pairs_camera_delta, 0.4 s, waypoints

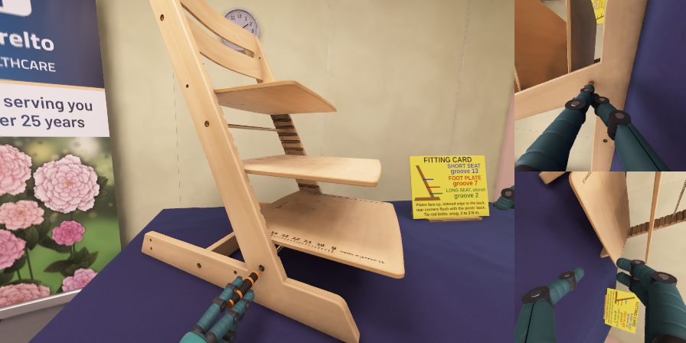R 389 77 307, -25 37 90, -15 -93 34, 46, tips 0 -32 145, 12 31 147, -12 31 146. L -30 242 373, 48 -19 85, 6 98 18, 0, tips 0 -10 148, 12 -17 157, -12 -37 158. Base. Head 0 9. Camera 360, 0 -99 -15

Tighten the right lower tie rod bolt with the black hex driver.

R: position x=+0 y=+0 z=+1 thumb thumb_x=+0 thumb_y=+0 thumb_z=+0 index index_x=+0 index_y=+0 index_z=+0 middle middle_x=+0 middle_y=+0 middle_z=+0 | L: position x=+5 y=-3 z=+1 rotation rx=-5.1 ry=+1.2 rz=-8.9 thumb thumb_x=+0 thumb_y=-33 thumb_z=-29 index index_x=+0 index_y=-19 index_z=+0 middle middle_x=+0 middle_y=+66 middle_z=-22 | base forward=+0 left=+0 turn_left=+0.0
